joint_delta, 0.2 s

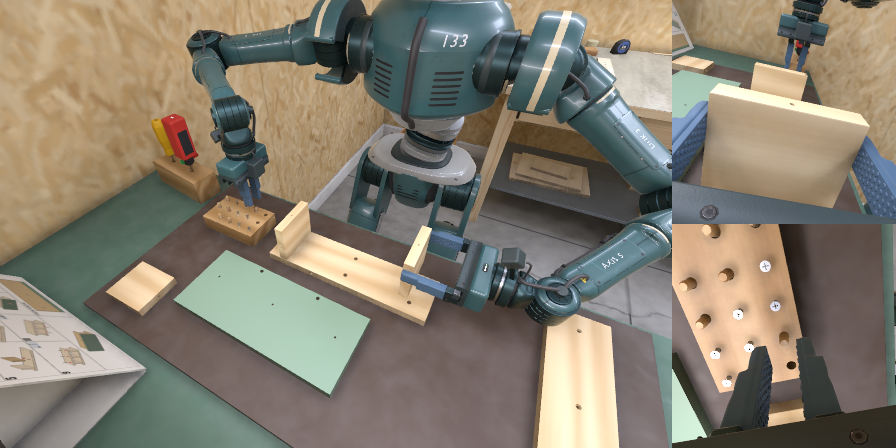R joints 72 72 -83 126 -101 85 144, 350 -286 942, 0 0 -100, -100 0 0, 20. L joints 24 60 -48 103 -25 55 -104, 380 126 989, 1 -100 -1, -100 -1 0, 100. Torso joints 438. Base. Camera 773 186 1429, -62 -36 -70, -48 88 -2

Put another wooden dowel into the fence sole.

R494499497498493494500500 L500500500500500500500486 B500500500
